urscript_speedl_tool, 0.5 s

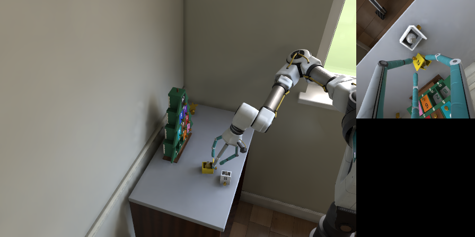R 166 1072 974, -31 95 2, -95 -31 6, 48, tips 0 -16 200, 33 19 199, -33 19 199. Base. Camera 1912, -1 64 77, 100 1 0

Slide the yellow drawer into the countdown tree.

speedl(in_tool([0.000, -0.004, 0.044, 0.00, 0.00, 0.00]), a=5)
rq_move(184)
set_thumb([0.000, 0.000, 0.000])
set_index([0.000, 0.000, 0.000])
set_middle([0.000, 0.000, 0.000])
set_base([0.000, 0.000, 0.000])
